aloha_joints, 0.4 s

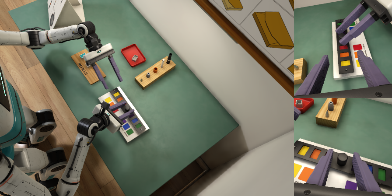R joints 26 39 -34 121 27 -65 -152, 560 -149 48, 75 30 -59, 37 -93 0, 44. L joints 44 16 -30 91 -107 78 -38, 538 -26 96, 15 -80 -58, -98 -19 0, 64. Torso joints 288. Camera 381 -543 1080, 25 36 -90, 91 -40 9
[0.766, 0.287, -0.524, 1.583, -1.860, 1.367, -0.671, 0.50, 0.447, 0.686, -0.594, 2.105, 0.472, -1.126, -2.659, 0.34, 0.288]

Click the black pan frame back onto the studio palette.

[0.766, 0.287, -0.524, 1.583, -1.861, 1.366, -0.671, 0.50, 0.469, 0.696, -0.587, 2.131, 0.495, -1.162, -2.649, 0.55, 0.288]
